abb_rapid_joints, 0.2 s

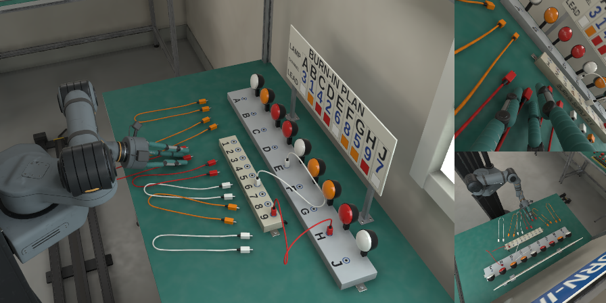R joints 53 -117 87 87 110 -77 106, 557 83 823, 84 -34 -41, 38 -15 91, 30. Torso joints 817. Base. Camera -146 -888 1945, 50 54 -68, 72 -69 -2
MoveAbsJ [52.9,-116.7,87.2,87.4,110.0,-77.2,105.7], vmax, fine, tool0;
g_MoveTo 29.9;
Set_torso [816.7];
Set_base [0.0,0.0,0.0];

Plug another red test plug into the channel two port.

MoveAbsJ [53.1,-116.2,87.8,87.0,108.7,-76.9,105.9], vmax, fine, tool0;
g_MoveTo 7.9;
